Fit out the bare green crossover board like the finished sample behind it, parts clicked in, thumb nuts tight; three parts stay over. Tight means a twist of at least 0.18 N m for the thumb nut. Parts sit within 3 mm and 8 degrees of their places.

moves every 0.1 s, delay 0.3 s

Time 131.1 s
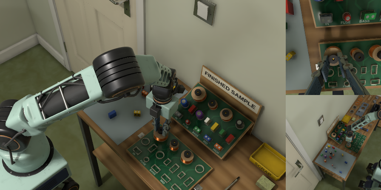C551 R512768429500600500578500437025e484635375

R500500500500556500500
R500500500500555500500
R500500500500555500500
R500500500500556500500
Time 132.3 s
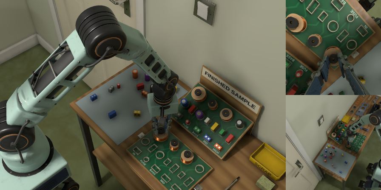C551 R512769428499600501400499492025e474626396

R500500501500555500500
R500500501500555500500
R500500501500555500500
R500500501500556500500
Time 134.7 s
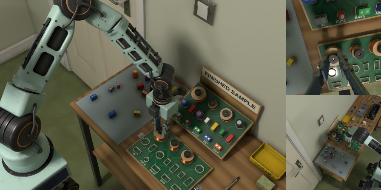C551 R512769428500600499569500428025e454633437

R500500501500516500500
R500500501500515500500
R500500501500511500500
R500500501500507500500
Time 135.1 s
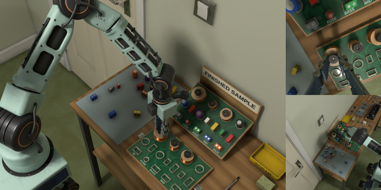C551 R512769428500600500550500413024e453634439

R500500501500506500500
R500500500500505501500
R499500500501505501500
R499500500501506500500
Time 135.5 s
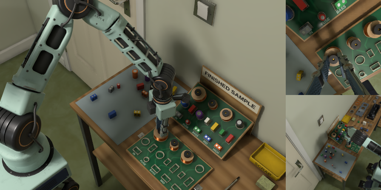C551 R512769428500600499536499407024e452636440

R499500500500509500500
R499500500500514501500
R499500501500516501500
R499500501500514500500
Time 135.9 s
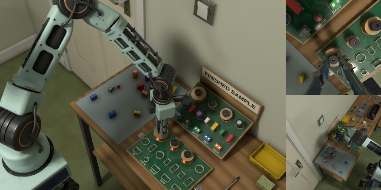C551 R512769428500600500526500404024e452636441

R499500501500509500500
hold
R500500500500499500500
hold
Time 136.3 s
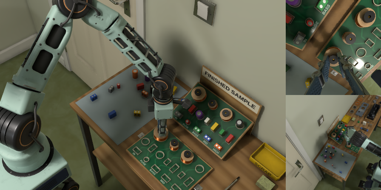C551 R512769428500600500506500400023e451637442

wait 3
R500500500500503500500
R500500500500506500500
R500500500500505500500
R500500500500503500500
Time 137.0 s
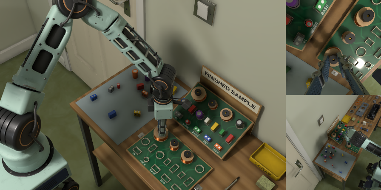C551 R512769428500600500505500400023e451638443

hold
hold
R500500500500501500510
R500499500
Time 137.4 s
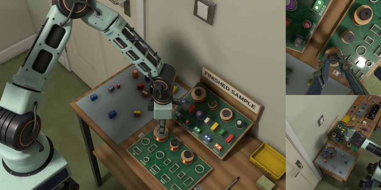C551 R512769428500600500500500400023e450638443

R500492500
R500485500499498500500
R499485503499491500500
R499488507500482500493
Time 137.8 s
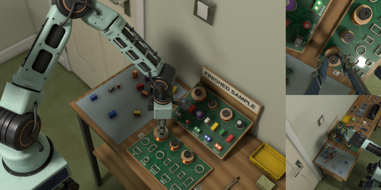C551 R512768428500600500499500400033e450638443

R498494513500470500500
R498498516500460500500
R498500519500455500500
R498500519500454500500
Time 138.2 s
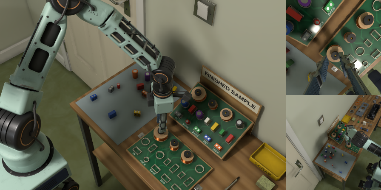C551 R512762430500600499519499402027e447634441

R497500519500453500500
R497500519500453500500
R498500518500455500500
R498500518500454500500
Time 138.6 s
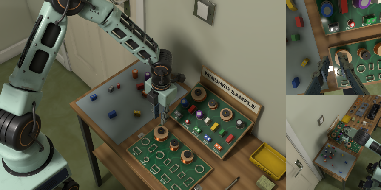C551 R511762438500600499577499436026e448631438

R497499519501454501500
R497499519501454501500
R497500518500455500500
R497500519500454500500
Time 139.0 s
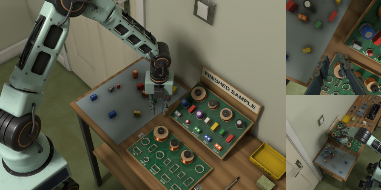C551 R510762447500600500600500502026e450629435

R498500518500454500500
R498500518500454500500
R497500519501453500500
R497500519501453500500
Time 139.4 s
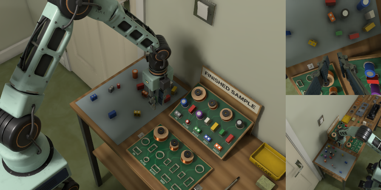C551 R509762455500600500576500566026e452628433

R498500518500455500500
R497501518500455500500
R497503518500457500500
R498506516500462500500
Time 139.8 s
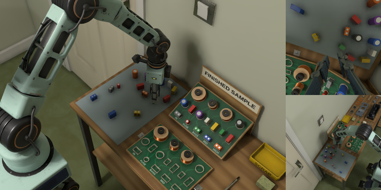C551 R508762463499600500514500599026e456629430

R499511511500474500500
R500514505500486500500
R499509502
R500503501501499500500
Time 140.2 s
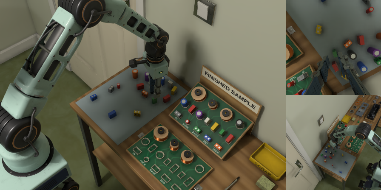C551 R507764470499600499456500590026e460631430

R500500500
hold
R500501500
R500505500
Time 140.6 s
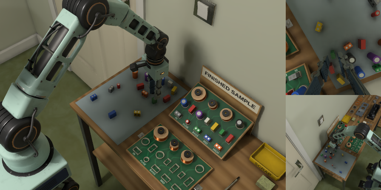C551 R507767471499600500448500586026e462634431

R500510499
R500514500
R500516500
R500513500
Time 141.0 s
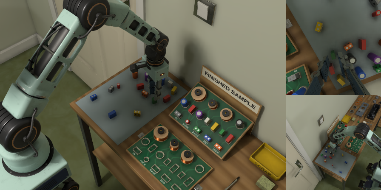C551 R507769471499600500449499586026e462635431

R500509500500501499474
R500504500
R499502500500500500500
R500500500
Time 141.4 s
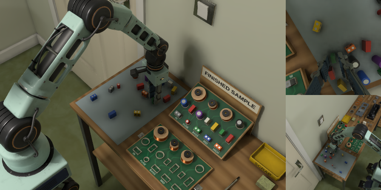C551 R507775471499600500449500586026e464638433

hold
hold
R500498500
R500490499
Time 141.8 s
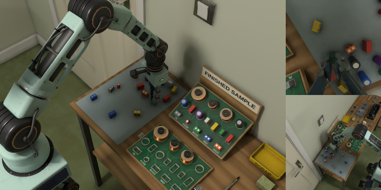C551 R507776471500600500449500586011e464639433

R501480496
R504469485500499500500
R508464472500498500500
R512471457500497501500
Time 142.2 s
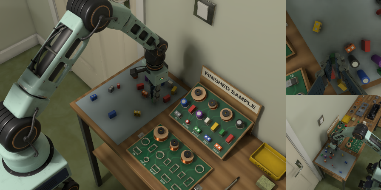C551 R507773471500600500449500586011e463637433

R514486448499497501500
R516496443499496500500
R515499441499496500500
R515499441500496500500
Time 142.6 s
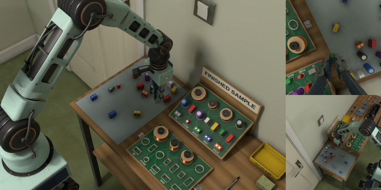C551 R511760456500600501446499584011e461627422

R516500442500496500500
R517500441499496500500
R516500440499496500500
R516500441499496500500
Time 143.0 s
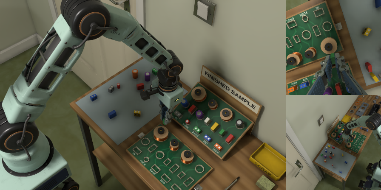C551 R517759431500600501441499581011e465622408

R515502443499496500500
R514511446500497500500
R512520453500497500500
R509523469
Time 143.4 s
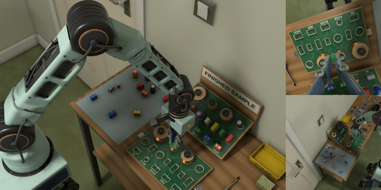C551 R524759405500600500436499577011e469620394

R505520485
R501512495
hold
hold
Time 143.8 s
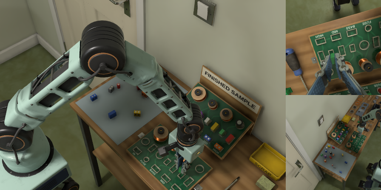C551 R528767388499600501433499575011e476625383

hold
hold
R501501501
R501503501
R501505501
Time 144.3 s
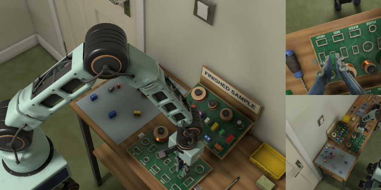C551 R528769387500600500433499575011e478627383

R501505501
R500505500
R500508500
R500510500
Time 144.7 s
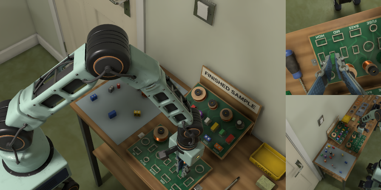C551 R528770387499600500434499575011e479628383

R501501500500500500500
hold
hold
hold
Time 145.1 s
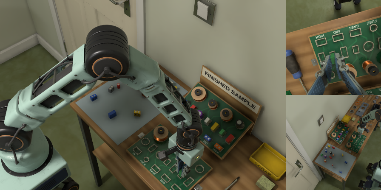C551 R528771387500600501433499575011e479628383

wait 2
R499500501
R499498501
R499495500
hold
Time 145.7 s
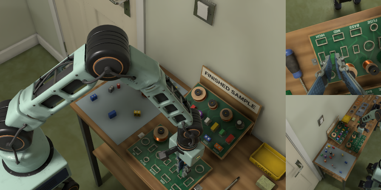C551 R529771387500600501434499575011e479628383

hold
hold
hold
R501501501499500500500
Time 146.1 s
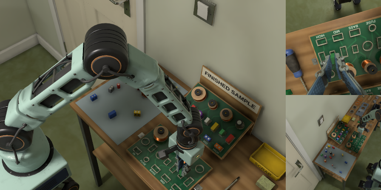C551 R528769387500600501433499575011e478627383

R502503501
R501505501
R501506500
R501506500
R501508500
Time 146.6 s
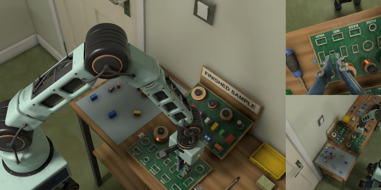C551 R529770388500600500433500575011e478628384

R501511500
R501501500500500500500
hold
hold
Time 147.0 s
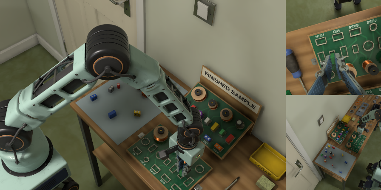C551 R529771388500600500433500575011e479628384

hold
hold
hold
R499498500
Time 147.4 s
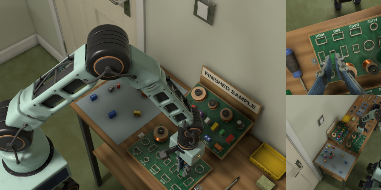C551 R529771388500600500433500575011e479628383

R499496500
R500496500
hold
hold
hold
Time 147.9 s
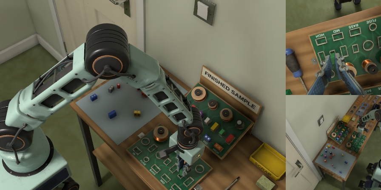C551 R529769388500600500433500575011e478628383

R500501500
R500503500
R501505500
R501505500
R500506500
R500508500
